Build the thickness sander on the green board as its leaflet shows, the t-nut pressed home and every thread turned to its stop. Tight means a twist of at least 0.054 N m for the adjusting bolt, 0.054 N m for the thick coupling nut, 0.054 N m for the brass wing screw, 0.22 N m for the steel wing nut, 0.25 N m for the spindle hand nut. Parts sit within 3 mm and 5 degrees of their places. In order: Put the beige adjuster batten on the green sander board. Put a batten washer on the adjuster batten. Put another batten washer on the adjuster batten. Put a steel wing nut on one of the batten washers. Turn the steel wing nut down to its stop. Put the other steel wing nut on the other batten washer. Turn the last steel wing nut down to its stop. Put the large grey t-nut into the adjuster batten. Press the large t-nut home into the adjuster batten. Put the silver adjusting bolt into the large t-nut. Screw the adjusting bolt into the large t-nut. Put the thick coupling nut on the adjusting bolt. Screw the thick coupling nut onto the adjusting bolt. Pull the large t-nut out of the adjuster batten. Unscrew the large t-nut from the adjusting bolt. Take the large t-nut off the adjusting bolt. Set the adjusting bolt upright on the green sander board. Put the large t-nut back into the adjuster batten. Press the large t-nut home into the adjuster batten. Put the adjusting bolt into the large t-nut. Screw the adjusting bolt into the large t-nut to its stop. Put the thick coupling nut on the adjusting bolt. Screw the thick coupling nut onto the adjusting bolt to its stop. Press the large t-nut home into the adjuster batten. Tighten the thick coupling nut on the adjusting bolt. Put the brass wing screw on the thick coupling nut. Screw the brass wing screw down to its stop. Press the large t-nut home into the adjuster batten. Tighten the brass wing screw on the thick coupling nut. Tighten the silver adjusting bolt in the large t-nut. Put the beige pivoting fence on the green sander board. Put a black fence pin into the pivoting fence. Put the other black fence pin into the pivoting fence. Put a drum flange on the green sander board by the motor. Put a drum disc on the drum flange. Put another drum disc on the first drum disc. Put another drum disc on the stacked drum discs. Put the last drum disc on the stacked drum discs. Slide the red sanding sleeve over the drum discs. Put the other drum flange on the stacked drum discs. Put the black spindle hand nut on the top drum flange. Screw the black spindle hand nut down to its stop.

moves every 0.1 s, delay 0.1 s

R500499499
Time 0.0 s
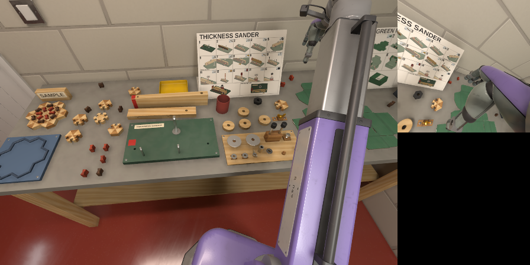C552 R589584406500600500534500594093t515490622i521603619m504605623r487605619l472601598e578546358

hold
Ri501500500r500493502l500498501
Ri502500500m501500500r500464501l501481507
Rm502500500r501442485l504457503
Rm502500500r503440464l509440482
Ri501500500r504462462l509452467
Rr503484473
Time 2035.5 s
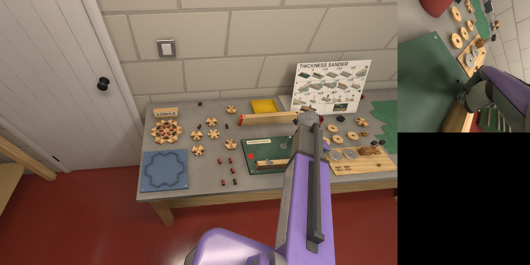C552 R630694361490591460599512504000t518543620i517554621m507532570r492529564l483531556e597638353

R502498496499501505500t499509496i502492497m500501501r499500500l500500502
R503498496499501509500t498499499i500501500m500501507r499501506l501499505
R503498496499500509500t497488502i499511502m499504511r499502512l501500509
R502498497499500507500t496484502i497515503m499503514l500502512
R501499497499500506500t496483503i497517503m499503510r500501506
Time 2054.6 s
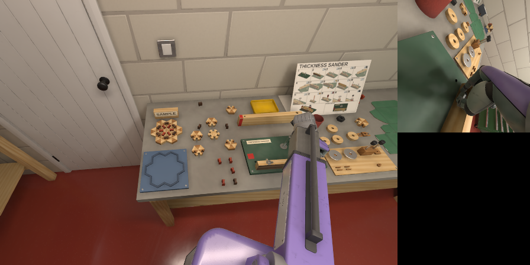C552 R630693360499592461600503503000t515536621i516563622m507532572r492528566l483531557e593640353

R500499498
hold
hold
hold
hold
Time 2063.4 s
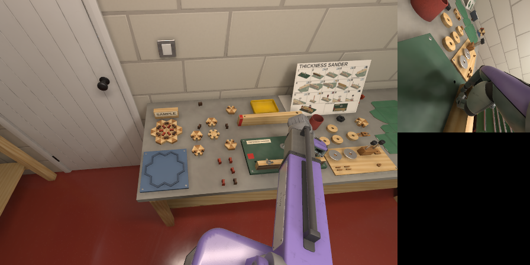C552 R630693361506592462600494503000t515535621i516563622m507533573r492529567l483531559e590642353

Rr500501498
hold
Rr500501498
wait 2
Rt500503499i500498500r500500499
R501499498t501500500i500501500r500500501l500500501
Rt500499500l500500501
Ri500501500l501500500
R500500499t500499500i500502500r500500499l500500499
Ri500502500
Rt500495500i500507500m500500501r499500500l500500501
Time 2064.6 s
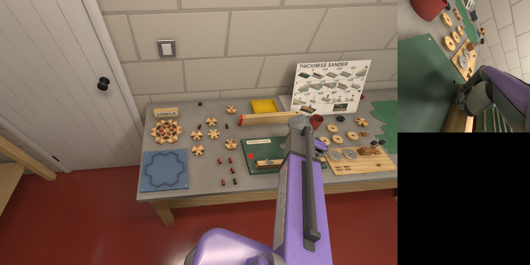C552 R630693360506592462600494503001t516533622i516564622m507532572r493530567l483531559e590642352

Rt499490500i499512500m500502505r499500503l500500502
Ri499514500m500502507r499501505l500499506
Ri499513500m500501505r500501506l500500505
Ri499510499m500500507r500502505l500501508
R501499500500500503500i499507499m500502507r500501503
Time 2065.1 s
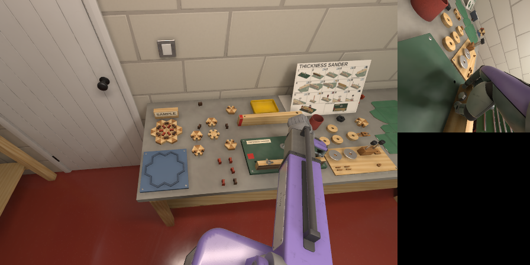C552 R630693360507592462600494504017t515523622i516577623m507534578r492530571l482530563e590642352

R501499501499500506500i499504500m500502507r499501503l500501506
R502497504499500512500l500501502
R503494506499500519500i500495501r500500502l500501502
R503492506499500518500i500493500
R502494503499500510500i500492500
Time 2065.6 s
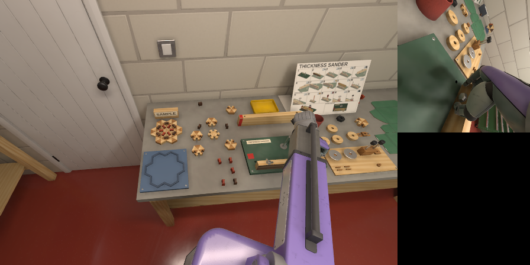C552 R630692362492592460599510504022t515522622i515583623m507536587r491532577l482532569e597638355

hold
Ri500496500
hold
R500498500
R500489502t500499500
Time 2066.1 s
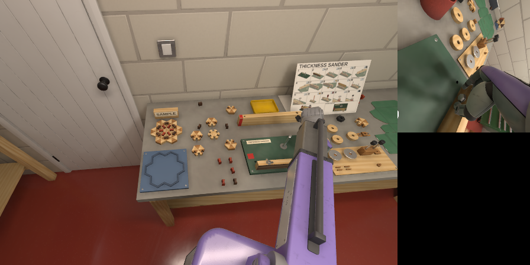C552 R630691363484590460598519503017t515522622i515574623m507536587r492532578l482532570e601635356

R500479504
R500474502
R500476500
R500484499
hold
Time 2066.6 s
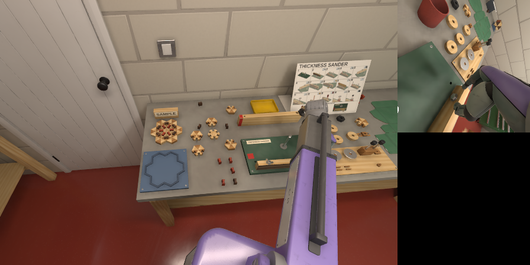C552 R630681364484590460598519504018t514522622i515574623m507536587r492532578l482532570e600628357

hold
hold
B500499500
B500495500
B501489500
B501483500
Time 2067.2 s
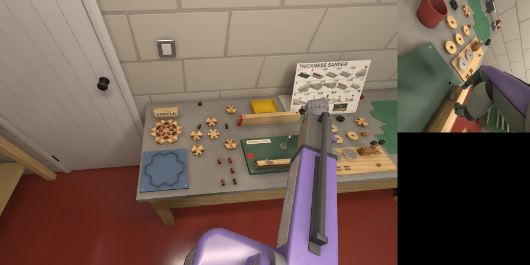C552 R631681364484590460598519503018t514522622i515574623m507536587r492532578l482532570e601627357

B502477500
B502471500
B503465500
R501499499 B503459500
B503455500
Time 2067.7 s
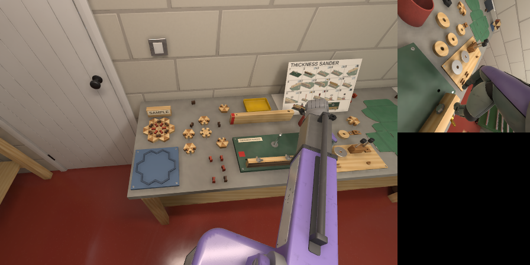C552 R631681364484590460598519503018t514522622i515574623m507536587r492532578l482532570e601627357

B504449500
B504445500
B504441500
B504438500
B505434500
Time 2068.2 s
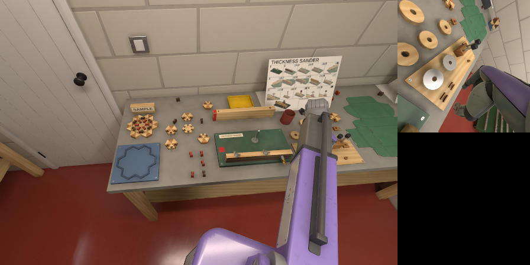C552 R630681364484590460598519503018t514522622i515574623m507536587r492532578l482532570e601627357

B505430500
B506427500
B506426500
B505425500
B505423500
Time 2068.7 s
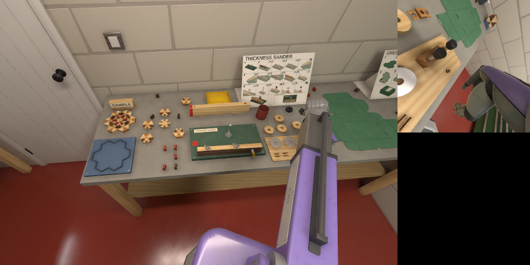C552 R630681364484590460598519503018t514522622i515574623m507536587r492532578l482532570e600627357

B506422500
B506421499
B505422499
B505424500
B506425500
